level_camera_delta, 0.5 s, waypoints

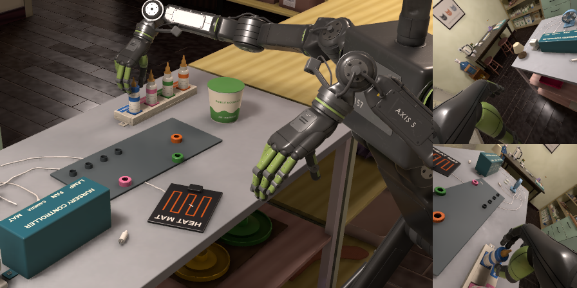R -206 876 1915, -1 100 -1, -62 -1 -79, 39, tips 15 20 125, 23 74 125, 7 74 126, -10 40 66, -22 39 60. L 147 654 1060, 0 100 0, 90 0 43, 96, tips 15 12 123, 21 -106 124, 4 -106 125, -13 -107 122, -28 -104 102. Base. Camera 1840, 2 48 88, 100 -4 0

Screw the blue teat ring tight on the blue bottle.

R501499499500481500499t500500500i500500500r500500499l500501499 L501500500500500500500 B500500500
